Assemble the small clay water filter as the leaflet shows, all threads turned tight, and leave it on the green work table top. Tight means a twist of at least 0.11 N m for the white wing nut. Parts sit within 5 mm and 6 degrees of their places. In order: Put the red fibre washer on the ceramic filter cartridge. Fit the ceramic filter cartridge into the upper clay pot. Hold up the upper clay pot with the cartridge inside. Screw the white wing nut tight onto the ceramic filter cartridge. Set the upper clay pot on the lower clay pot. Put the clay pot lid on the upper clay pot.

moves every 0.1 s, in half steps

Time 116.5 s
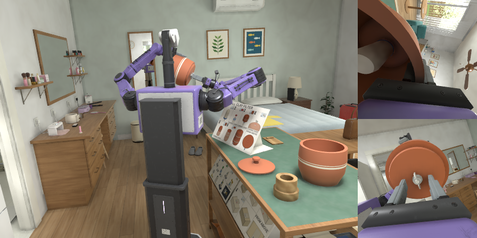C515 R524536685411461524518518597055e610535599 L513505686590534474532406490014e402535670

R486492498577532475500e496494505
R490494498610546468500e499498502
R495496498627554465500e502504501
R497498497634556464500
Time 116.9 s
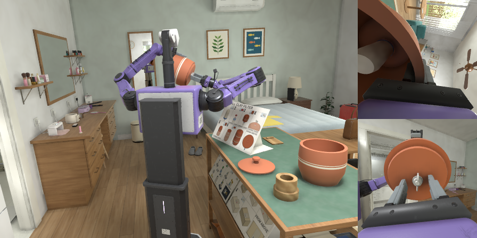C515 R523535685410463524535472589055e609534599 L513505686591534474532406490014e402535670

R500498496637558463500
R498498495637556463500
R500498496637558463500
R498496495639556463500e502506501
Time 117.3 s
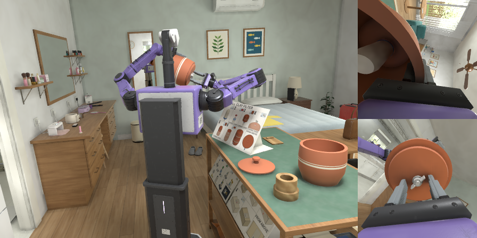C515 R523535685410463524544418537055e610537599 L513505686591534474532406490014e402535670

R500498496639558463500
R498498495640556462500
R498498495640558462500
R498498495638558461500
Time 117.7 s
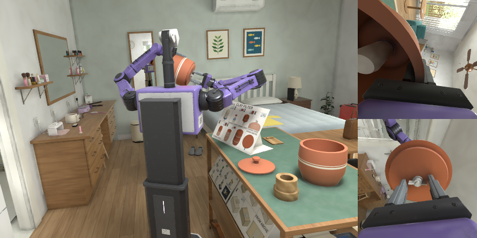C515 R522535685410463524527411463055e611538599 L513505686591534474532406490014e402535670

R500498496637558463500
R501498494637556463500
R501498494632554465500
R500498496600540472500
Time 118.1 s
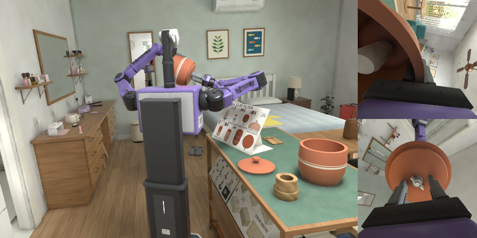C515 R523535685410463524494456411055e612541599 L513505686591534474532406490014e402535670

hold
hold
R498498495510504498500
hold
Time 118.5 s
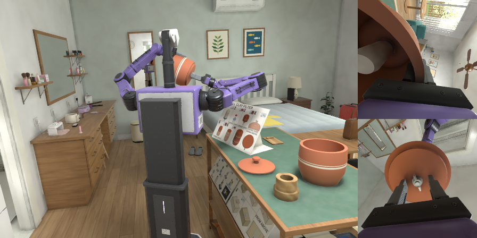C515 R523535686410463524482481403055e612542599 L513505686591534474532406490014e402535670

hold
hold
R500498496515506496460
R500498496529512493460
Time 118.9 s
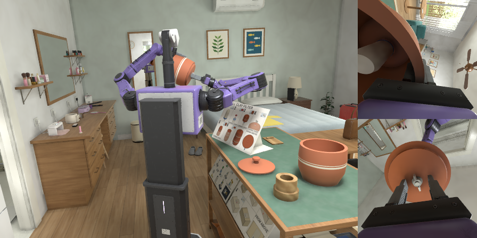C515 R523535685410463524481484403038e612542599 L513505686591534474532406490014e402535670

R500498496529512493460
R500498496521508496477
R505500494510504502500
R512504492499498508500
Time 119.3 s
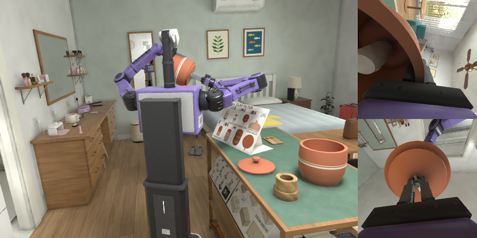C515 R523535685411462524476495403020e612542599 L514505686591533474532406490014e402535670

R513504490464484517500
R510502491425466526500
R507502494392452531500e497486497
R504500495375442534500
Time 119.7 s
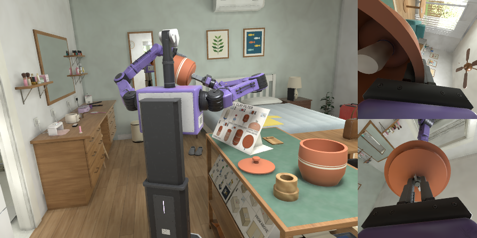C515 R524535685412460524494460408020e612543599 L514505686591532474531405490014e402535670

R502500495367440537500
R502500495364438536500
R502500495363438537500
R504500495363436537500
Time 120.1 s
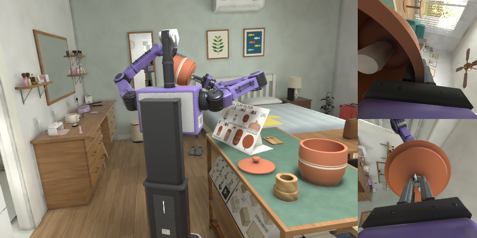C515 R524535685412460524528414457020e612540599 L514505686591532474531405490014e402535670

R504500495363438537500
R504502495363436537500
R502502495363438537500e496486500
R502502495363436537500
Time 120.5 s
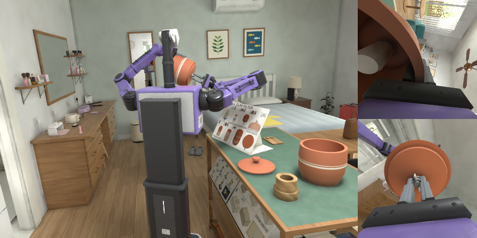C515 R524535685412459524547417531020e611539599 L514505686591532474531405490014e402535670

R502500495363438537500
R502500495363436537500
R502500495363436537500
R504500495368440535500
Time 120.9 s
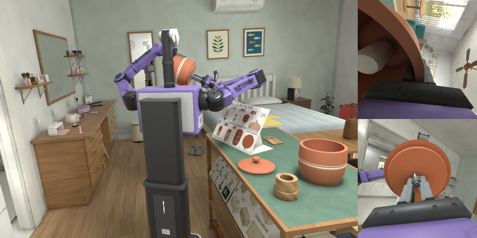C515 R524535685412459524538469587020e610537599 L514505686591532474531405490014e402535670

R504500495401454526500
hold
R502502495
hold
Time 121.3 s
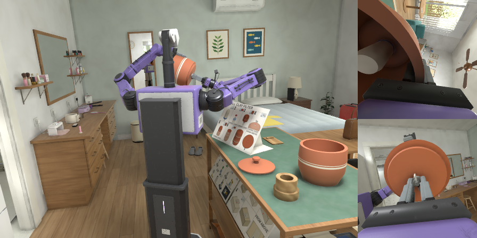C515 R524535685412459524525503597020e610536599 L514505686591532474531405490014e402535670

hold
hold
R500500496498500499535
R495498496505502498500
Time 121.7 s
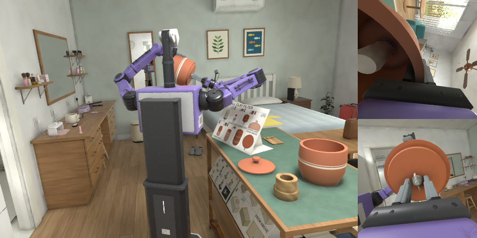C515 R524535685412460524524505597049e610536599 L514505686591533474532406490014e402535670

R491496496538516488500e496494505
R488494497577534480500e495496506
R490496498610550470500
R495496498627558467500
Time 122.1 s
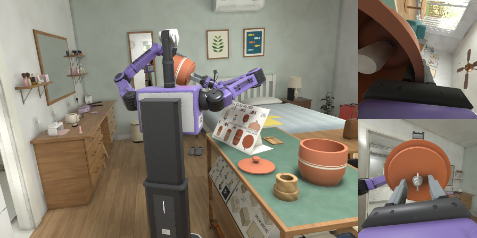C515 R523535685412460524538468587055e610536600 L513505686591534474532406490014e402535670

R497496497632560465500
R500498496634562464500
R500498496637562463500
R498498495637562463500
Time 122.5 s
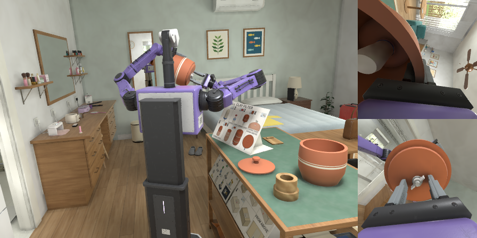C515 R523535685412460524546417532055e610538600 L513505686591534474532406490014e402535670

R498498495637562463500
R498498495636562464500e502506501
R500498496636562464500
R498498495637562463500
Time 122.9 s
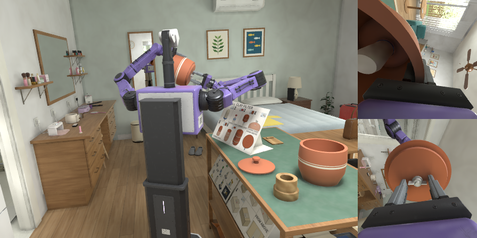C515 R523535685412459524528414457055e611539600 L513505686591534474532406490014e402535670

R498498495635562462500
R500498496635562462500
R500498496634562464500
R500498496629560466500
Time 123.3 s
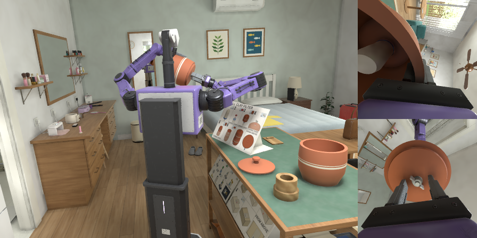C515 R522535686412460524493461408055e611541600 L513505686591534474532406490014e402535670

R500498496599544474500
hold
R498498495527512493500
R498498495
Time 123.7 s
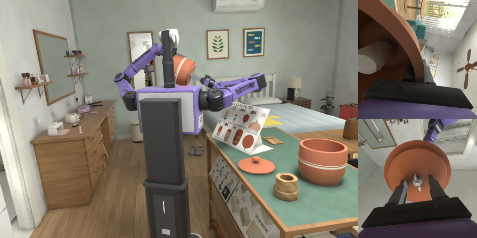C515 R523535686412460523477495403055e612543600 L513505686591534474532406490014e402535670

hold
hold
hold
R500498496511504496460
R500498496518508495460
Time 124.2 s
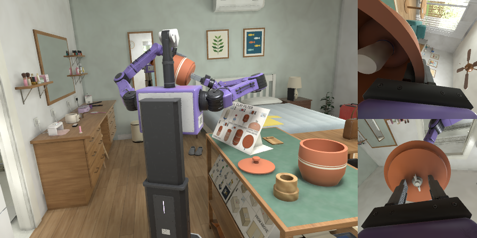C515 R522535685412460524476497403040e612543600 L513505686591534474532406490014e402535670

R500498496518508493460
R500498496512506497475
R505500494
R512502492496498500500
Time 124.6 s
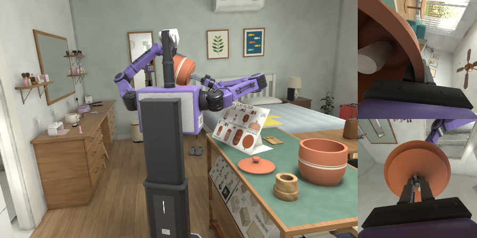C515 R523535685411460524473504404020e612543600 L514505686591533474532406490014e402535670

R512504492463484510500
R510502493423466520500
R507502494390452530500
R504500495373442533500
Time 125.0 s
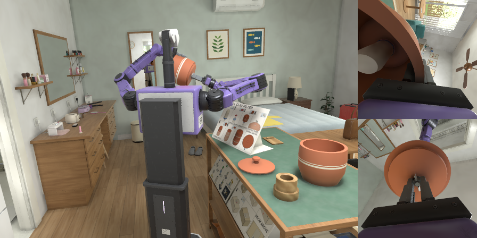C515 R524535685412460524489468406020e612543599 L514505686591532474531405490014e402535670

R502502495366440536500e497484497
R502502495366438536500
R502502495363438537500
R504502495363438537500
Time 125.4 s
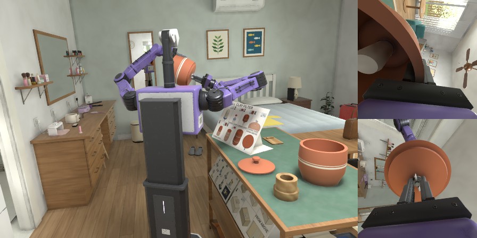C515 R524535685412460524524417449020e611540599 L514505686591532474531405490014e402535670

R504500495363438537500
R504500495363438537500
R502500495363438537500e494484499
R502502495363438537500
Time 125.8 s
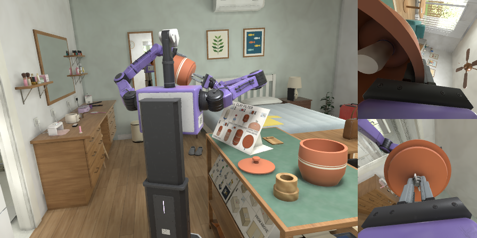C515 R524535685412460524545414523020e611539599 L514505686591532474531405490014e402535670

R502502495363436537500
R504502495363436537500
R504502495363436537500
R504502495366438535500
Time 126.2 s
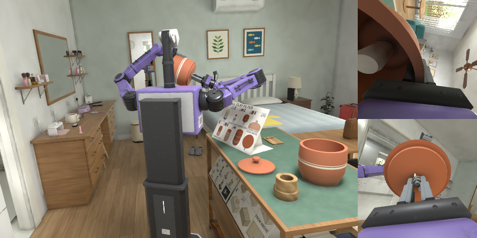C515 R524535685412459524540461583020e610537600 L514505686591532474531405490014e402536670

R504502495381446530500
R504502495401456526500
R504502495421466520500e497488497
R504500495441474515500
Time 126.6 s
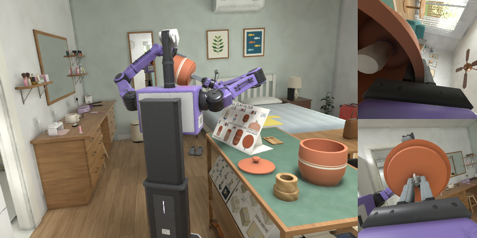C515 R524535685412460524521512597020e610536600 L514505686591532474531405490014e402536670

R502500495460482511500
hold
hold
hold
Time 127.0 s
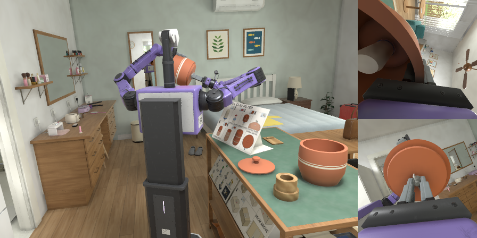C515 R524535685412460524515524596019e609535600 L514505686591532474531405491014e402535670

hold
hold
R498498495500500500500
hold
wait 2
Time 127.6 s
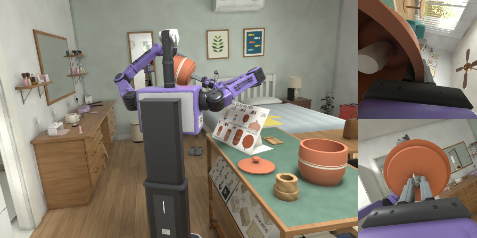C515 R523535685412460524515524596019e609535600 L514505686591532474531405490014e402535670

hold
hold
R500498496
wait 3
R500498496500500500540 L482502505504498506500
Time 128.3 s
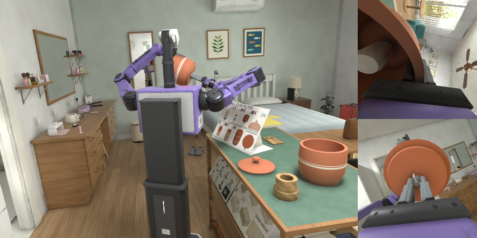C515 R523535685412460524515524596022e609535600 L514505686591533474531405490014e402535670

R501498494500500500540 L469514517505496513500
R500498496500500500529 L447532535506494520500
L430548550508492526500
R495498496 L411562563509490530500
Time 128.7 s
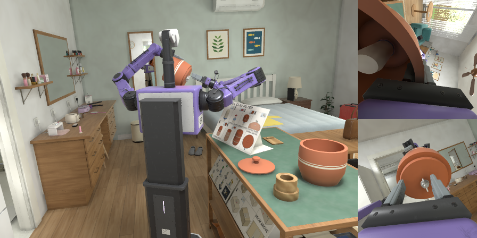C515 R524535685412460524515525596066e609535600 L507511691587543478542410489014e400535669

R500500496 L399570573509488535500
R516508489498500499500 L391572576510488537500
R537516486 L388572575512488538500
R555522481 L393566568510490537500
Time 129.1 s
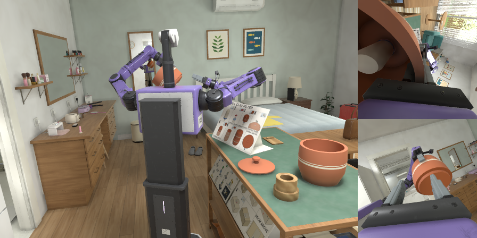C515 R526537685412460524515526596066e610535599 L491522703579559485558419489014e395535666

R568526475 L401558561509490535500e480508491
R575522474500498500500 L414546549506492531500e486506492
R580514472 L425536541507492529500
R583500471 L426534539507492529500
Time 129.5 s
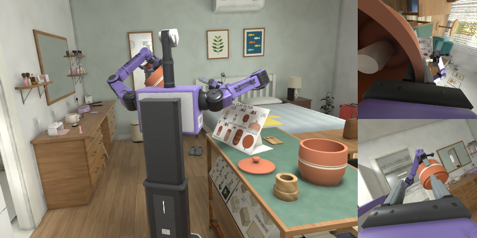C515 R536540682411460524514526596066e613538593 L478531712571570490569428490014e391537665

R586488468 L415536543506492531500
R592478466 L399542549506492536500
R592474465 L383548557505490542500
R582476469 L369548562506488544500
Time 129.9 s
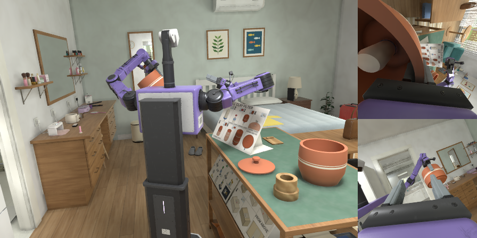C515 R550537678411460524514526596066e616541585 L464538720559580494580440492014e390537664

R566480475 L364546564506488544500
R543486482 L360544563506488544500
R525490487 L359540560504488545500e508496501
R513494490502500501500 L358536557503488547500e514496504
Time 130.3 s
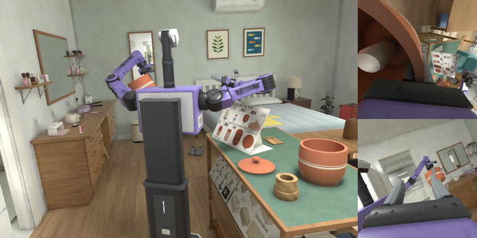C515 R556535676411460524514526596066e617543580 L444546730543590498590457496014e389536663

L357534557502488549500e518496508
R503498493 L356530554502488549500e523492508
L355526551502488549500e526490510
L359522547502488549500e530486511
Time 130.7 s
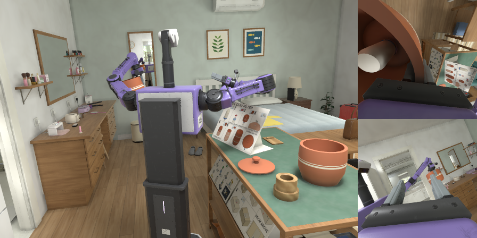C515 R557535676411460524514526596066e617543580 L423553739525597501597475501014e391537664

L370516541501488547500e535482511
L392510531501490542500e538474513
L418502522500492535500e538478513
L449494510500496529500
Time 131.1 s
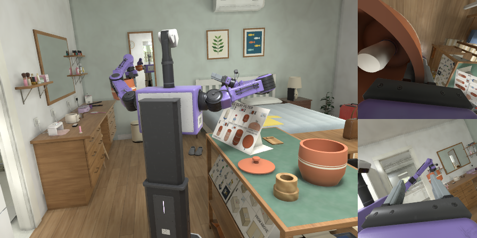C515 R556535676411460524514526596066e617543580 L407556745511599501599489506014e395535666

hold
hold
hold
hold
L501486494500500515500
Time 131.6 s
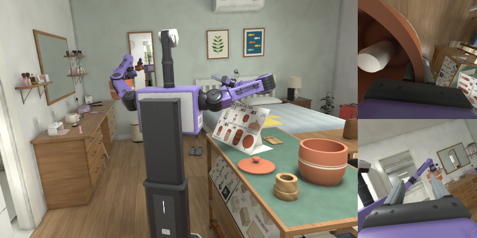C515 R557535676411460524514526596066e617543580 L405557745508600501599492507014e396534667

L501486494499500517500
L501486494500500520500
hold
hold
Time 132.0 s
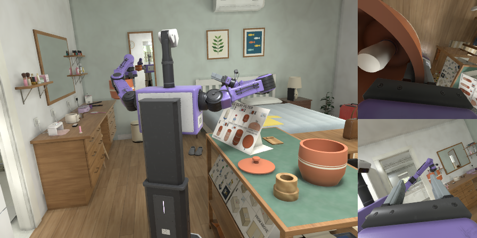C515 R557535676411460524514526596066e617543580 L405557745504600501600496507014e397534667

L501484494501500513500
L499484493501500513500
hold
L501486494501500513500
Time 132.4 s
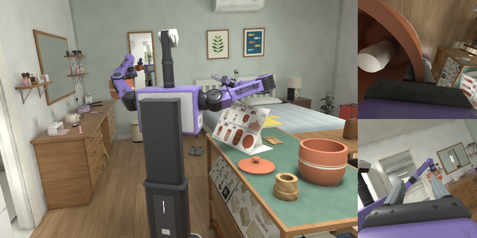C515 R556535676411460524514526596066e617543580 L404557745503600501600497507014e397534667

R506498492
R509498491
L501484492501500513500
hold
R506500492 L501484492
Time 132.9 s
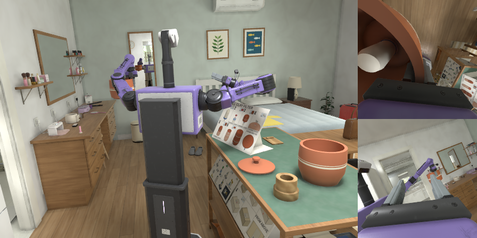C515 R557535676411460524514526596066e617544580 L405557745503600501600497507014e397534667

hold
hold
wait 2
B500500498
B500500494
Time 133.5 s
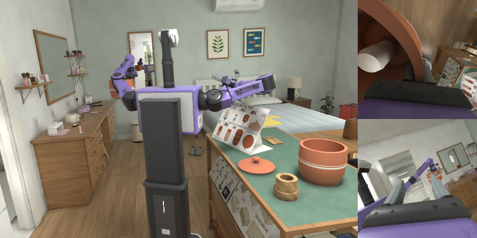C515 R557535675411460524514526596066e617544579 L405557745502600501600497507014e397534667

B500500488
B500500482
B500500476
R508498492 L505484494 B500500471
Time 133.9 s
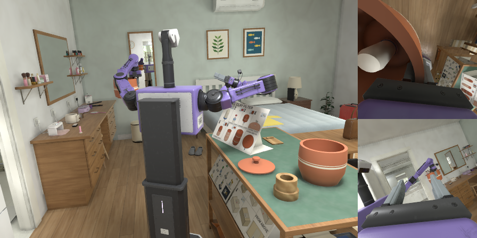C515 R562535671413460528519526595066e617544574 L414557749503600501600497502014e401534670

B500500466
B500500462
L502484495 B500500457
R504498491 B500500452
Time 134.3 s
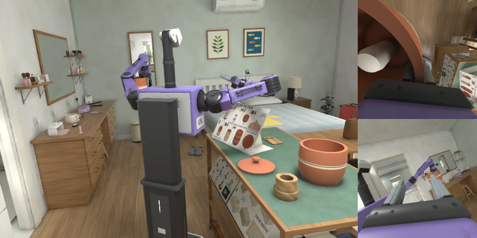C515 R573535662416460538529526592066e617544560 L433557756503600501600497491014e411534678

B500500446
L503484493501500512500 B500500442
B500500438
B500500435
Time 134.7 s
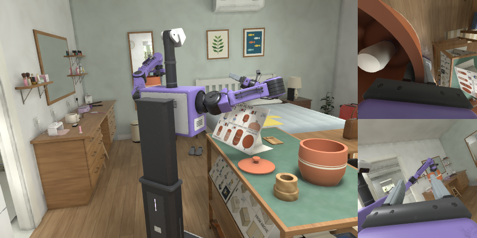C515 R586535646424460551544526586066e613544539 L464557761503600500597497475014e429534688

R502498490 B500500430
R502498490 B500500427
L501484492 B500500423
B500500420
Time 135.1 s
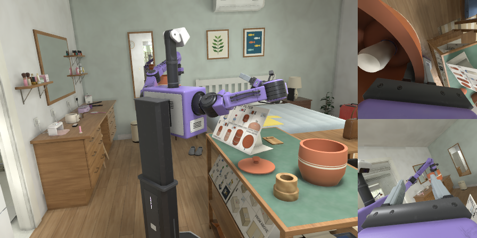C515 R599535624436460565560526575066e604544514 L503557761503600499590497456014e453534697

B500500417
L500484491506500511500 B500500415
B500500412
R498498490 L496484494506500511500 B500500410
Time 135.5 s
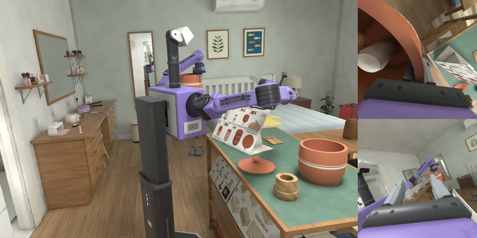C515 R608535595453460579577526559066e587544487 L547557751502600498577498436014e483534700

B500500408
L496484494507502510500 B500500407
B500500406
L494484493508500508500 B500500405
